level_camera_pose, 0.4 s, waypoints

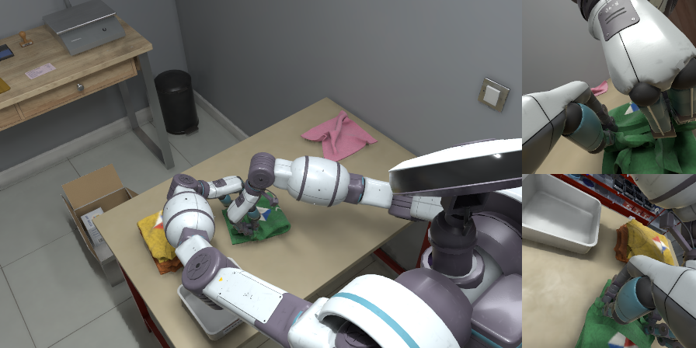R -96 1250 1014, 25 96 12, -94 27 -21, 0, tips 21 50 153, 30 68 154, 6 63 154. L -132 1252 1128, 31 93 21, -78 37 -51, 0, tips 19 -47 153, 32 -60 154, 6 -64 154. Base. Camera 1307, -4 70 71, 100 5 0
R476813504525596512406527479000t500500500i500500500m500500500 L467813532531593521422537449000t500500500i500500500m500500500 B500500500

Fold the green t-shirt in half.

R474813503t503527488i499483493m501492496 L467813533t505474490i496517492m501508496
